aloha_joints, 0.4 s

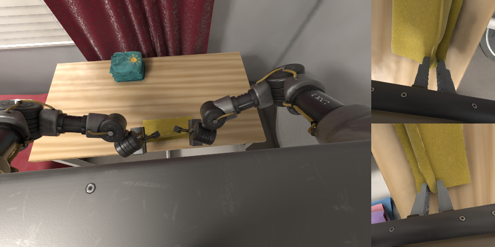R joints 58 15 -114 105 -44 -60 72, 388 -53 881, 40 17 -90, 92 -3 40, 15. L joints 53 30 -109 113 -46 -65 62, 373 164 879, 40 -6 -92, -92 -1 -40, 15. Torso joints 944. Base. Camera 109 -5 1616, 40 -4 -91, -9 -100 0
[0.924, 0.527, -1.907, 1.967, -0.804, -1.135, 1.090, 0.13, 1.010, 0.260, -1.996, 1.833, -0.771, -1.047, 1.248, 0.14, 0.944, 0.000, 0.000, 0.000]

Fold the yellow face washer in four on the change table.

[0.929, 0.510, -1.835, 1.941, -0.997, -0.993, 1.213, 0.28, 1.011, 0.260, -1.935, 1.809, -0.887, -0.908, 1.304, 0.27, 0.944, 0.000, 0.000, 0.000]
